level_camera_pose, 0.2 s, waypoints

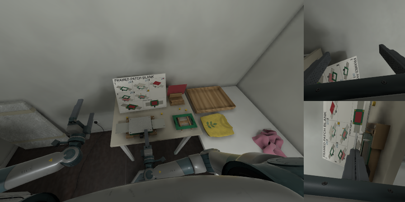R -41 712 298, -14 4 99, 0 100 -4, 0. L -387 506 353, -15 0 99, 0 -100 0, 128. Base. Head -8 51. Camera 856, 0 78 63, 100 0 0
R490678325486504599500600496000 L403626338485500599500400500128 B500500500 E500500

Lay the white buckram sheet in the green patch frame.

R490679325486504599500600496000
